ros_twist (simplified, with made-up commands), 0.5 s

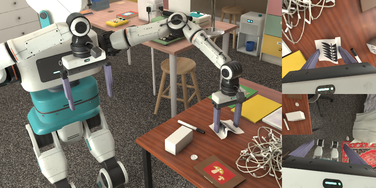R 372 8 1006, 0 0 -100, 0 -100 0, 128. L 511 513 753, 1 0 -100, -20 -98 0, 81. Camera 1219 -261 1524, -76 41 -51, 51 86 -7

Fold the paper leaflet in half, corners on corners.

right_twist: {linear: {x: 0.000, y: 0.000, z: 0.000}, angular: {x: 0.00, y: 0.00, z: 0.00}}
right_gripper: {position: 0.128}
left_twist: {linear: {x: 0.003, y: 0.014, z: 0.004}, angular: {x: -0.13, y: 0.03, z: 0.00}}
left_gripper: {position: 0.066}
